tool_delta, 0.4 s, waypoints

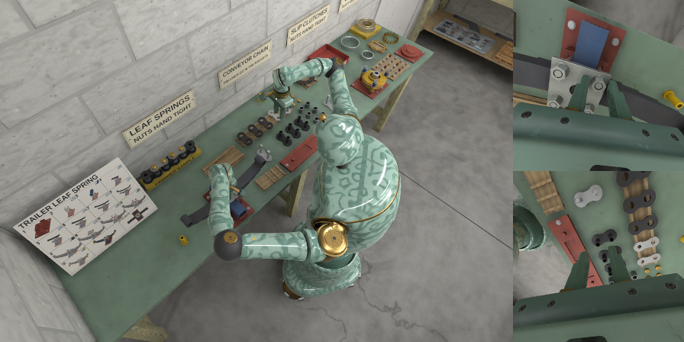R 104 1024 940, 0 100 0, -59 0 81, 31. L -127 1147 569, 0 100 0, -64 0 -77, 29. Base. Camera 1268, 0 85 53, 100 0 0

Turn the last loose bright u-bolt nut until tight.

L501500500500500394500 B500500500
